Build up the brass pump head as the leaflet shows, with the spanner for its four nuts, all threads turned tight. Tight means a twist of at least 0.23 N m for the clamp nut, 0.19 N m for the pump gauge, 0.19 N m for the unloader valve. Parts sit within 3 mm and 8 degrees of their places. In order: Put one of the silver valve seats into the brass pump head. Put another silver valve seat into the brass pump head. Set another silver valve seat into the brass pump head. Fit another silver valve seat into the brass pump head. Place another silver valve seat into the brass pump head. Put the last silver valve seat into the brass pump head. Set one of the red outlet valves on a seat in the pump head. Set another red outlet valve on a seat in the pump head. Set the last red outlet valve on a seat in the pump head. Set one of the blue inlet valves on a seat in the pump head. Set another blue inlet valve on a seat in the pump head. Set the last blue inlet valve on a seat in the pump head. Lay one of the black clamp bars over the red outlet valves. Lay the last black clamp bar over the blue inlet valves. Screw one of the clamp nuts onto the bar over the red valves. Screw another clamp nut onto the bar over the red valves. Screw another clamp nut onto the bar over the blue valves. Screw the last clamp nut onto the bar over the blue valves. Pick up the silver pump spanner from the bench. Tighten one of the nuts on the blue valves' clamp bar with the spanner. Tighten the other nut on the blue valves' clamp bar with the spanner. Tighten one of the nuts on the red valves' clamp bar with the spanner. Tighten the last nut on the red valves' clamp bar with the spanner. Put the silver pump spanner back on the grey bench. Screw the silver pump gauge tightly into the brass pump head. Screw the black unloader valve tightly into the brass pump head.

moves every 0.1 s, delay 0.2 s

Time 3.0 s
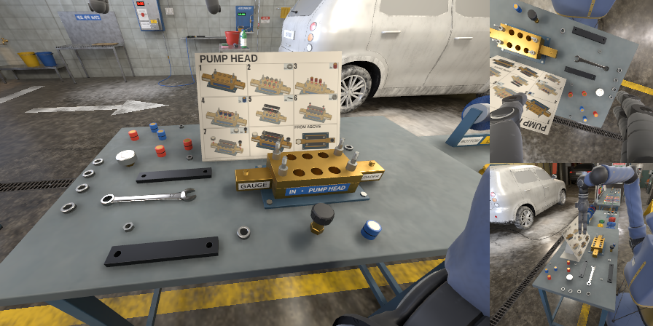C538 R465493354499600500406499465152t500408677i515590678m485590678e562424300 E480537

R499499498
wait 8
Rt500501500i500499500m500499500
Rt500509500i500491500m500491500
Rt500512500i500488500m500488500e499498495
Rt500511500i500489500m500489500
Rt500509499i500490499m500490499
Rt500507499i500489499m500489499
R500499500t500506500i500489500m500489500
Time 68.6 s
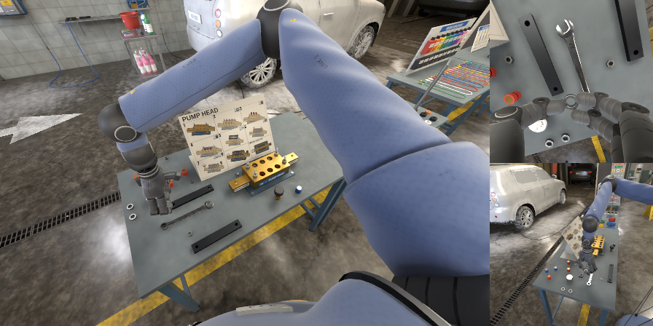C547 R431652345499600500515500401012t500479659i515517661m485510660e523525382 E485546

R549483521500494499500e556485502
R549484520500494499500e556488500
R550484521500494499500t500509495m500496498e559489498
R550485521500494499500t500508496i500491495m500498499e558489495
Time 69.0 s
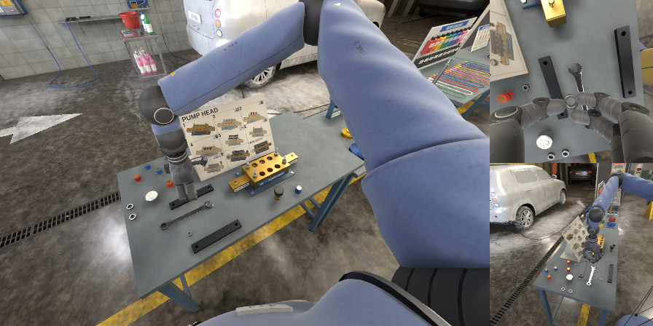C547 R452646354499600500524501403012t500479659i515517661m485510660e547519384 E485546

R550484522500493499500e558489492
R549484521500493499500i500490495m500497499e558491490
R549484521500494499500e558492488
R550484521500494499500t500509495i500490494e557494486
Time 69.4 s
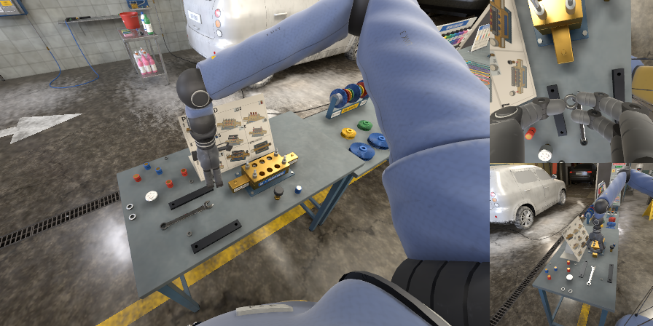C547 R473639364499600500533501406012t500479659i515517661m485510660e571513382 E485546

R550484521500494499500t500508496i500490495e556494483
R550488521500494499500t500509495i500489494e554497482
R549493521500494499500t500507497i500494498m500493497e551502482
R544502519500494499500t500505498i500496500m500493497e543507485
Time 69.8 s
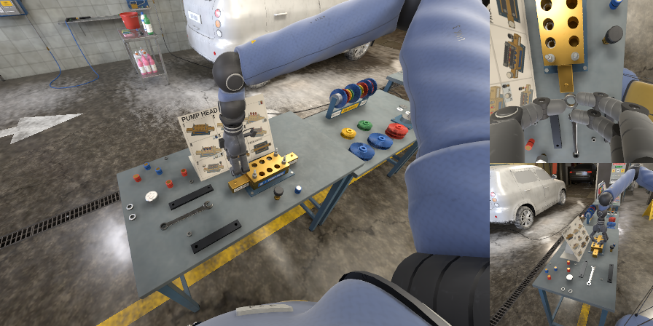C547 R494633373500600500542500409004t500484657i515512658m485509659e595510376 E485546

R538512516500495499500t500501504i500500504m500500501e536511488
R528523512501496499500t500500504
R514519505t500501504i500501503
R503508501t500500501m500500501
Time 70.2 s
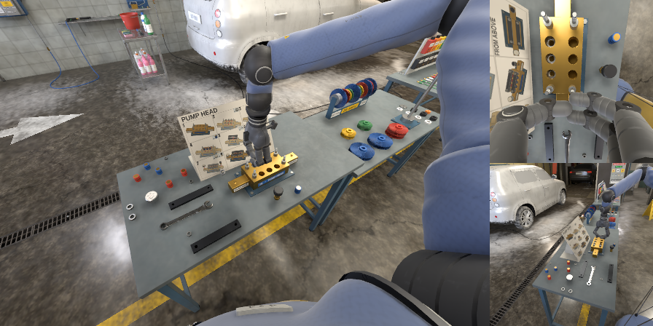C547 R512634382500600499549500413000t500490655i515506657m485504658e613512369 E485546

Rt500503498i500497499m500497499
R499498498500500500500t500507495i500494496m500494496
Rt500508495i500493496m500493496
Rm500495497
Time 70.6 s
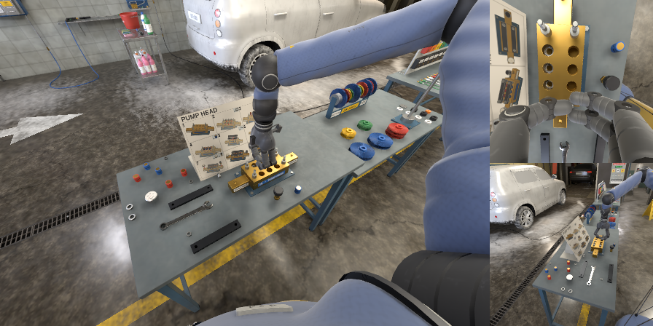C547 R516639383500600500551500414000t500490658i515506660m485506660e615515369 E485546

Rt500502499i500498499m500498499
Rt500498500i500502500m500502500
Rt500488503i500511501m500511501
Rt500482504i500520502m500520502
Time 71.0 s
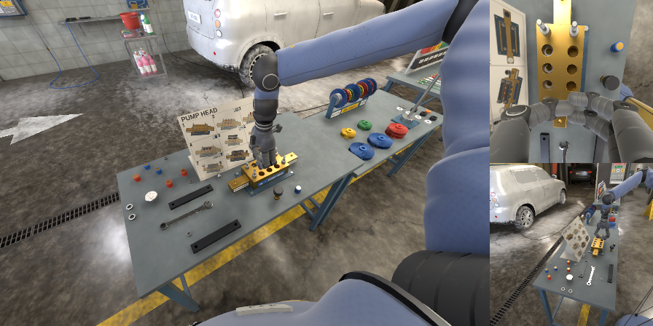C547 R516639383500600500551500414000t500493656i515504658m485504658e616515369 E485546

Rt500481502i500517501m500517501
Rt500487500i500516501m500516501
hold
hold
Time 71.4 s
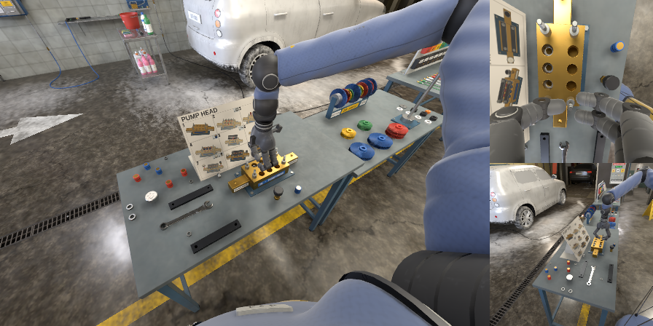C547 R516639383500600500551500414020t500477660i515520660m485519660e616515369 E485546

hold
hold
hold
hold
hold
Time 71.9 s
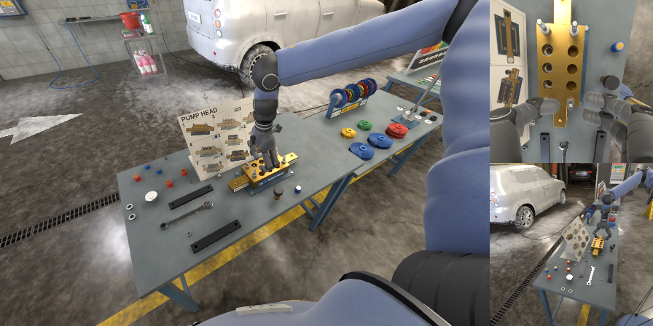C547 R516639383500600500551500414036t500470659i515528660m485528660e616515369 E485546

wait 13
R492497499
R485496500
R476494502
R469492503
R460490504e465492512
R454489505
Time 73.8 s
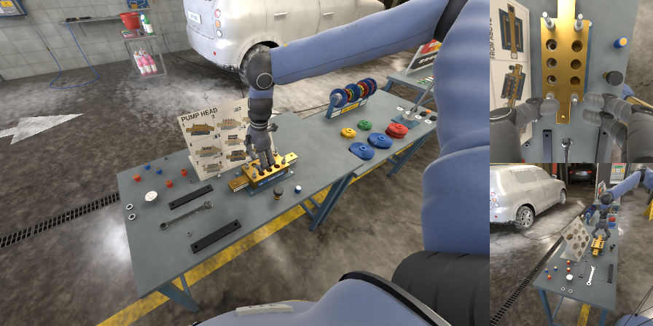C547 R511638384500600500551500414036t500470659i515528660m485528660e610514371 E485546

R450488506
R449489506
R451489506
R453489505e458496508
